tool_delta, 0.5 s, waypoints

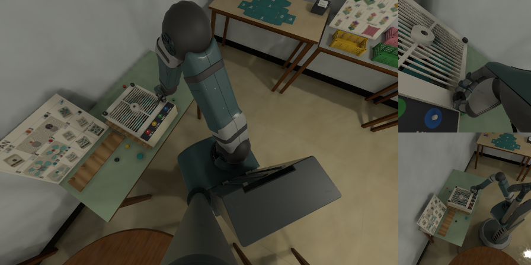R -225 696 493, 0 100 0, -65 0 76, 13, tips 15 31 124, 27 59 125, 7 61 125. Base. Camera 1573, 0 93 36, 100 0 0

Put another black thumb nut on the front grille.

R501501500500500500519t500490500i496514500m499510500 B500500500
